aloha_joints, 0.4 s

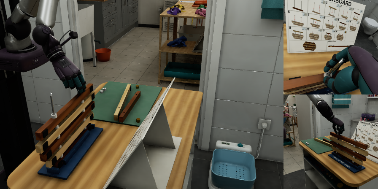R joints -4 40 -55 112 98 41 -74, 496 -253 217, 15 21 -97, 82 -57 0, 8, tips 15 34 124, 24 56 126, 6 59 125, -10 43 56, -22 42 51. Torso joints 753. Base. Camera 1011 -1160 689, -26 86 -44, 96 28 0
[-0.072, 0.702, -0.956, 1.958, 1.709, 0.719, -1.285, 0.08, 0.015, 0.034, 0.124, 0.024, 0.056, 0.126, 0.006, 0.059, 0.125, -0.010, 0.043, 0.056, -0.022, 0.042, 0.051, 0.753, 0.000, 0.000, 0.000]

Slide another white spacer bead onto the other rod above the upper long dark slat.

[-0.071, 0.703, -0.955, 1.958, 1.710, 0.719, -1.286, 0.20, 0.015, 0.027, 0.124, 0.025, 0.065, 0.126, 0.006, 0.066, 0.125, -0.011, 0.042, 0.057, -0.022, 0.041, 0.052, 0.753, 0.000, 0.000, 0.000]
